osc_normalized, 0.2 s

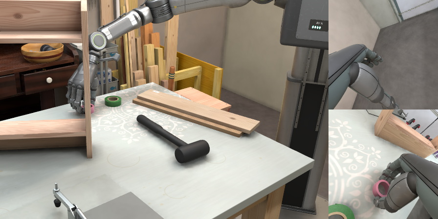R 421 -841 19, 0 0 -100, 100 0 0, 44, tips 18 23 148, 25 85 149, 4 85 150, -15 79 145, -33 81 130. L 688 494 223, 0 0 -100, -100 0 0, 114, tips 18 13 147, 25 -124 148, 5 -124 149, -15 -125 145, -33 -123 122. Camera 1721 -225 675, -88 -22 -42, -26 96 4

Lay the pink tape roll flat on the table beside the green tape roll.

[-0.012, 0.000, 0.136, 0.000, 0.000, 0.000, -0.05, 0.000, -0.038, 0.000, 0.000, 0.045, 0.001, 0.000, 0.049, 0.001, 0.000, 0.067, 0.000, 0.003, 0.067, 0.000, 0.000, 0.000, 0.000, 0.000, 0.000, 0.000, -1.00, 0.000, 0.000, 0.000, 0.000, 0.000, 0.000, 0.000, 0.000, 0.000, 0.000, 0.000, 0.000, 0.000, 0.000, 0.000]
